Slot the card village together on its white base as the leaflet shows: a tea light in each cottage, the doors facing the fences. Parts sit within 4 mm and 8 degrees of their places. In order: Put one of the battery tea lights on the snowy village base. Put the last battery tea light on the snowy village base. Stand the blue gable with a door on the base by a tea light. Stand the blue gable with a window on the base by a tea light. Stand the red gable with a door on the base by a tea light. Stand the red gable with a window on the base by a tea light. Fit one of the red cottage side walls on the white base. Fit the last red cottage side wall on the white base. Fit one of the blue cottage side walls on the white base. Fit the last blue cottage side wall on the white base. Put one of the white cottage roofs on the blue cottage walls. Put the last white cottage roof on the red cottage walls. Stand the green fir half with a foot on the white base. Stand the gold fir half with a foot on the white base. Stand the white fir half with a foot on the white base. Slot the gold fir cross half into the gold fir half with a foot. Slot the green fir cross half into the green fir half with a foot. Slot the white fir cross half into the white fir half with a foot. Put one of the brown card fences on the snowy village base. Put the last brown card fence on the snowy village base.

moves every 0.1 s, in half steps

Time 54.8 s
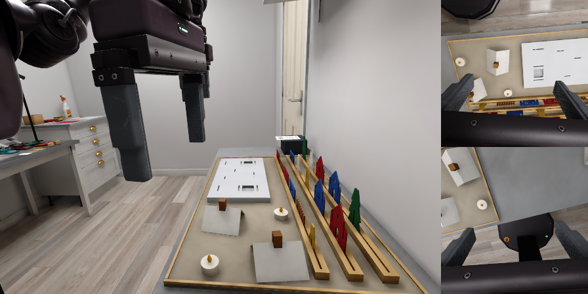C516 R487518303500600500472500404110e426412262 L484507388500600500528500596110e419424425

R496498499 L496498499
R496494499 L496494499
R498480499e503486503 L496480499e504482500
R498464499e504468501 L498464499e504464500
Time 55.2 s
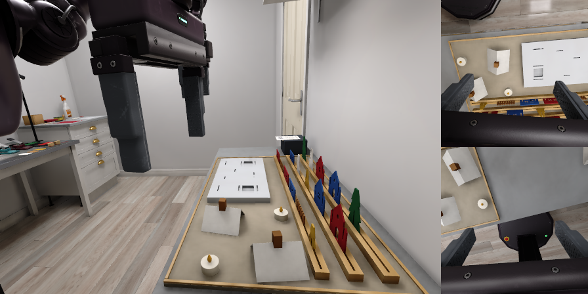C516 R487514304500600500472500404110e425410262 L484504388500600500528500596110e419422425

R496452499e501458503 L498452499e503456497
R494450498e499458502 L496448499e501456496
R497452497e501460503 L496452499e503458497
R499458497e503464503 L496458499e505460498
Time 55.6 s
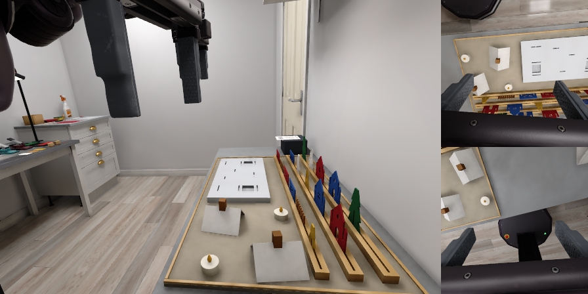C516 R487504303500600500472500404110e425400262 L483494388500600500528500596110e419412425

R498464499e505466504 L496462499e504462500
R498464499e506466502 L496462499e504462500
R496468499e507466503 L496468499e506462500
R496480499e509476504 L496480499e510472502
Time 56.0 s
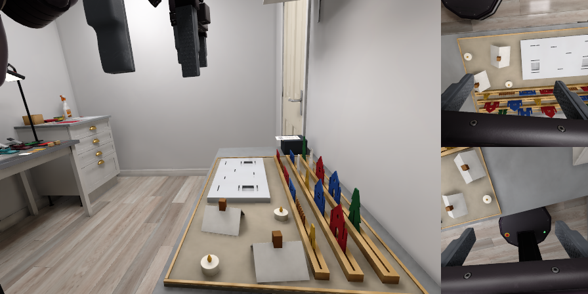C516 R487496303500600500472500404110e425392262 L483486388500600500528500596110e419404425

hold
hold
hold
hold
hold
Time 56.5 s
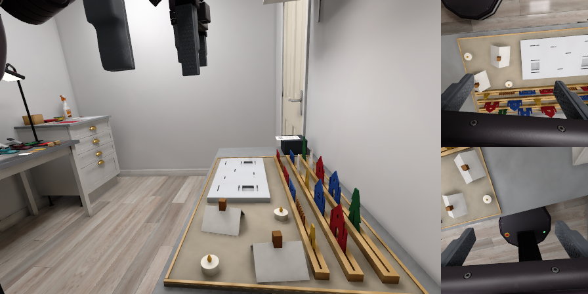C516 R487497303500600500472500404110e426391262 L484486388500600500528500596110e419403425

B499502499
B498507496
B497515492
B495523488
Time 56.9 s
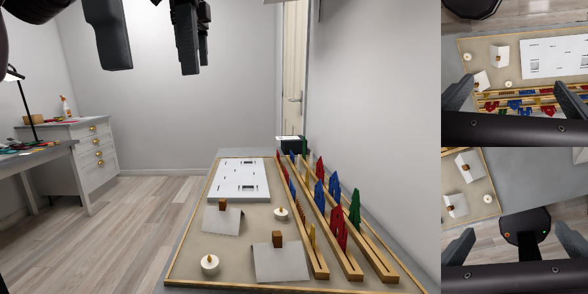C516 R486496304500600500471500404110e425391265 L484486389500600500529500596110e420403428

B493529484
B492535480
B491541478
B489545475
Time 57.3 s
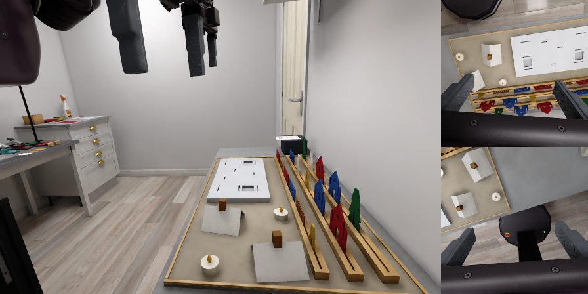C516 R487496315500600500465500406110e423391278 L490486400500600500535500594110e428403441

B489548473
B489551472
B488553471
B488553471
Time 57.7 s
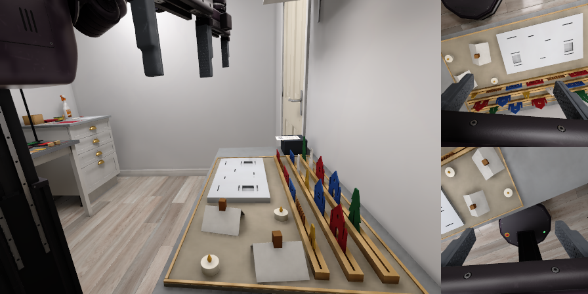C516 R488496328500600500457500410110e421391297 L498486412500600500543500590110e440403459

B489552471
L496498497 B489551472
B489548473
B490544475
